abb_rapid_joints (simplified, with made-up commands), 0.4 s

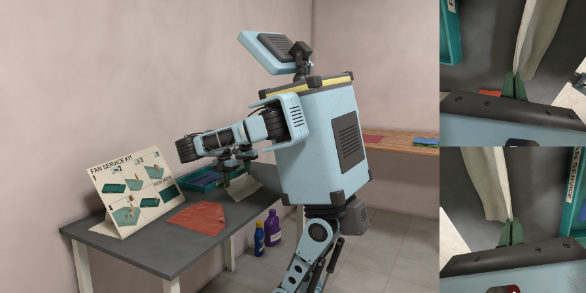R joints 84 31 -90 104 75 -87 -24, 407 -120 67, -7 -2 -100, 99 14 -7, 2. L joints 84 27 -91 106 75 -86 -5, 386 83 68, -7 0 -100, -99 -10 7, 2. Torso joints 493. Base. Camera -615 1290 635, 63 -74 -24, -77 -64 -4
T_ROB_R: MoveAbsJ [84.3,31.3,-90.3,104.0,74.9,-86.6,-24.5], v10, fine, tool0;
T_ROB_R: g_MoveTo 2.3;
T_ROB_L: MoveAbsJ [84.4,27.4,-91.4,105.9,74.8,-85.6,-4.9], v10, fine, tool0;
T_ROB_L: g_MoveTo 2.5;
Set_torso [492.5];
Set_base [0.0,0.0,0.0];

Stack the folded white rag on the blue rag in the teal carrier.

T_ROB_R: MoveAbsJ [92.7,31.7,-85.7,101.2,81.7,-91.8,-27.0], v300, fine, tool0;
T_ROB_R: g_MoveTo 0.0;
T_ROB_L: MoveAbsJ [93.1,24.6,-87.1,100.9,81.8,-91.4,-9.0], v300, fine, tool0;
T_ROB_L: g_MoveTo 0.0;
Set_base [-0.1,0.0,0.0];
